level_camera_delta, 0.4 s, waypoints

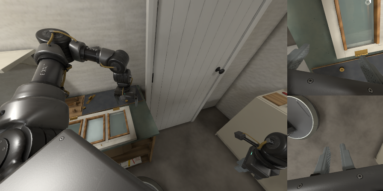R 416 506 94, 0 100 0, 79 0 62, 22. L -107 465 423, 0 100 0, -99 0 17, 110. Base. Head 29 43. Camera 616, 0 68 73, 100 0 0

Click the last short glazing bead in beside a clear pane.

R500499500500500500500 L440500520500499500442 B500500499
